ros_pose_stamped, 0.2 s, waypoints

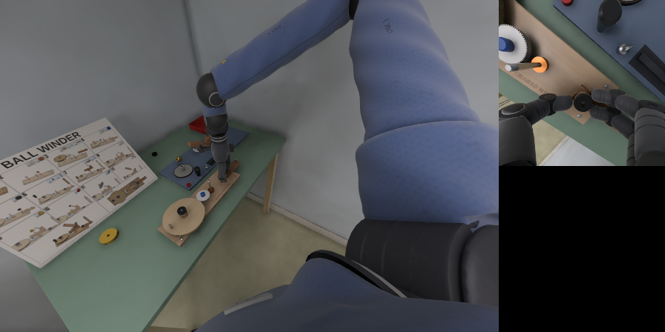R 620 -168 41, -1 0 -100, 92 -39 -1, 28, tips 0 -26 159, 15 24 160, -15 24 160. Base. Camera 129 -42 576, 63 -32 -70, -45 -89 0
pose: {position: {x: 0.6197, y: -0.1675, z: 0.0410}, orientation: {x: -0.833, y: -0.553, z: 0.004, w: 0.005}}
gripper: {position: 0.0277}
thumb: {thumb_x: 0.0000, thumb_y: -0.0261, thumb_z: 0.1586}
index: {index_x: 0.0152, index_y: 0.0243, index_z: 0.1601}
middle: {middle_x: -0.0152, middle_y: 0.0238, middle_z: 0.1599}
base: {forward: 0.0000, left: 0.0000, turn_left: 0.000}

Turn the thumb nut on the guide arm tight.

pose: {position: {x: 0.6190, y: -0.1668, z: 0.0411}, orientation: {x: -0.817, y: -0.577, z: 0.002, w: 0.007}}
gripper: {position: 0.0270}
thumb: {thumb_x: 0.0000, thumb_y: -0.0259, thumb_z: 0.1587}
index: {index_x: 0.0152, index_y: 0.0244, index_z: 0.1600}
middle: {middle_x: -0.0152, middle_y: 0.0236, middle_z: 0.1597}
